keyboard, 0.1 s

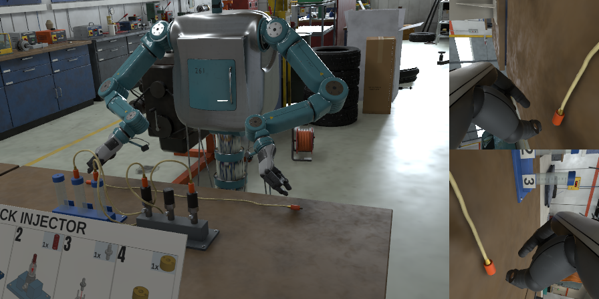R -489 565 1446, -66 72 22, -36 -5 -93, 14, tips 16 26 125, 15 67 125, 7 43 74. L 152 564 1200, 63 73 -27, 36 4 93, 13, tips 15 -27 124, 15 -67 126, 6 -43 74. Base. Camera 630, -2 34 94, 100 5 0

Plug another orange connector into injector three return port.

R> f2 L> f1 x1
